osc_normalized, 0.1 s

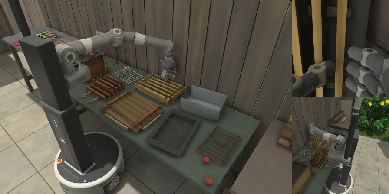R 673 -402 90, 0 0 -100, 99 -12 0, 21, tips 0 -23 175, 30 21 178, 0 21 178, -30 21 178. Base. Camera -643 -1164 1016, 64 49 -59, 58 -81 -4

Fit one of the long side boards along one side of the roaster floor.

[-0.002, -0.002, -0.041, 0.000, 0.000, 0.008, 0.72, 0.000, 0.000, 0.000, 0.000, 0.000, 0.000, 0.000, 0.000, 0.000, 0.000, 0.000, 0.000, 0.000, 0.000, 0.000]
